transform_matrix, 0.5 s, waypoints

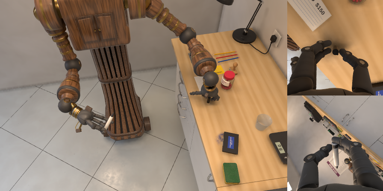R 585 -30 156, 57 78 -25, -64 23 -74, 12, tips 0 -16 144, 23 1 143, 0 13 147, -23 77 145. L 411 568 45, -21 16 -97, 63 78 0, 21, tips 0 20 145, 23 -18 147, 0 -18 147, -23 -102 129. Camera 1206 167 1165, -62 2 -79, 12 99 -7
right matrix: 0.519 -0.638 0.569 0.585 -0.580 0.226 0.783 -0.030 -0.628 -0.736 -0.253 0.156; gripper: 0.012; thumb: 0.000 -0.016 0.144; index: 0.023 0.001 0.143; middle: 0.000 0.013 0.147; ring: -0.023 0.077 0.145
left matrix: -0.749 0.630 -0.205 0.411 0.609 0.776 0.163 0.568 0.262 -0.003 -0.965 0.045; gripper: 0.021; thumb: 0.000 0.020 0.145; index: 0.023 -0.018 0.147; middle: 0.000 -0.018 0.147; ring: -0.023 -0.102 0.129

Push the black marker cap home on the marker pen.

right matrix: 0.518 -0.638 0.569 0.585 -0.579 0.228 0.783 -0.030 -0.629 -0.735 -0.252 0.156; gripper: 0.000; thumb: 0.000 -0.010 0.142; index: 0.023 0.000 0.143; middle: 0.000 0.000 0.141; ring: -0.023 0.078 0.145
left matrix: -0.749 0.631 -0.205 0.411 0.609 0.776 0.163 0.568 0.262 -0.003 -0.965 0.045; gripper: 0.014; thumb: 0.000 0.019 0.145; index: 0.023 -0.009 0.147; middle: 0.000 -0.014 0.147
